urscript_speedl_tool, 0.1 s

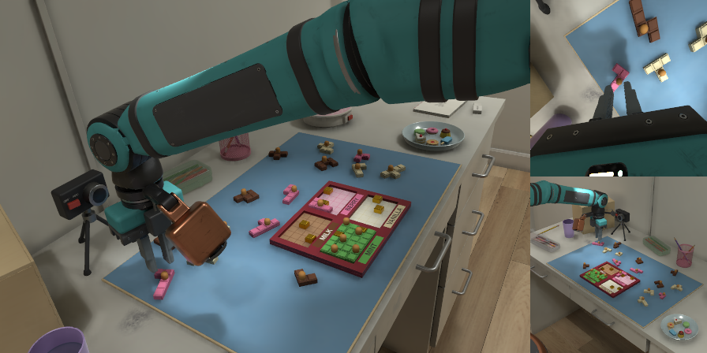R -215 466 562, 0 100 0, 74 0 67, 20. Camera 527, -4 50 87, 100 9 0

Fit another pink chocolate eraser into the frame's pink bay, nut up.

speedl(in_tool([0.003, 0.003, 0.042, 0.00, 0.00, 0.00]), a=5)
rq_move(208)
